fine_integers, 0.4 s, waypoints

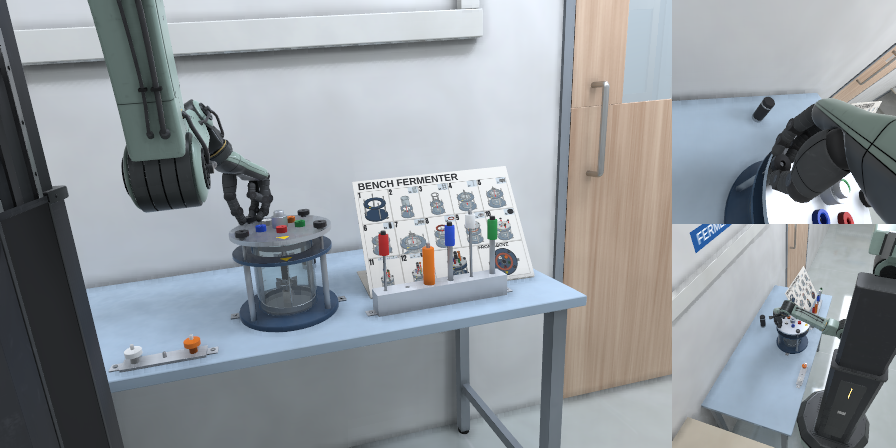R 167 515 219, 0 0 -100, 81 58 0, 19, tips 19 35 148, 33 72 149, 8 75 150, -13 52 67. Base. Camera 195 -532 439, 17 96 -24, 98 -19 -8
16717,51516,21941,-14327,-27928,5,1937,1854,3502,14792,3266,7159,14887,769,7539,14970,-1344,5207,6707,0,0,0

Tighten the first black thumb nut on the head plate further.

16819,51425,21897,-14396,-27900,22,2759,1831,2960,14802,3278,7857,14926,744,8085,14980,-1343,5112,6859,-5,0,3
